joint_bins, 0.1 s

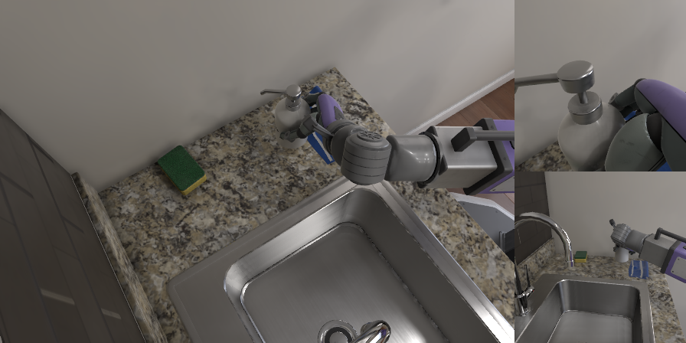R joints -19 101 67 -53 -84 131, 692 38 1028, 70 -11 -71, -16 -99 0, 63, tips 14 7 123, 21 84 123, 3 85 123, -13 81 119, -28 79 107. Torso joints 552. Camera 634 484 1709, 13 -42 -90, -97 -23 -4

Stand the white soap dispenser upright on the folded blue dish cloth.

130 127 120 126 122 133 131 128 128 128 128 128 128 128 128 128 128 128 128 128 128 128 128
